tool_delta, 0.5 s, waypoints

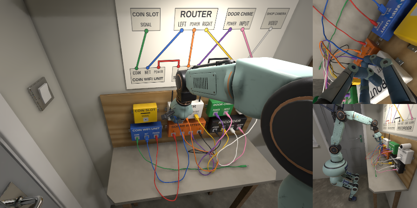R 98 433 495, -4 95 30, -12 -30 95, 12, tips 0 27 100, 7 2 144, -6 3 144. Base. Head -8 34. Camera 1428, 0 56 83, 100 0 0

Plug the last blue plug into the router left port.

R500499499500500500512t500501502i507505500m493505500 B500500500
